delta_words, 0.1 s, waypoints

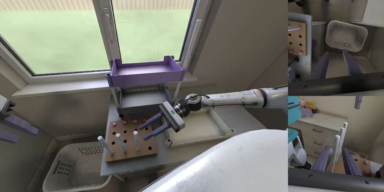R 0 409 193, -86 36 -37, -40 0 92, 39. L -416 328 145, -2 100 9, -90 2 -43, 44. Base. Head -25 44. Camera 1372, 0 69 72, 100 0 0

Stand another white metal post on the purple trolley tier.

R left 1 down 1 tipaway 0 L right 0 B500500500 E497499
